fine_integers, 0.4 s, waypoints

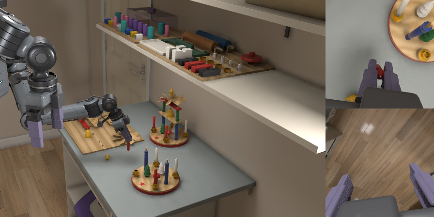R 540 -374 582, 0 0 -100, 0 -100 0, 94. L 510 397 158, 41 13 -90, 22 -98 -5, 13. Base. Camera 1002 -1143 1043, -19 89 -41, 97 22 4
54036,-37423,58227,31405,-12,-7,9400,51041,39651,15826,-29606,-3080,-6575,1262,0,0,0

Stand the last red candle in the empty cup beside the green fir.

54015,-37396,58224,31412,-11,-2,9400,56446,31625,15061,-30207,-1267,-6877,983,14,6,0
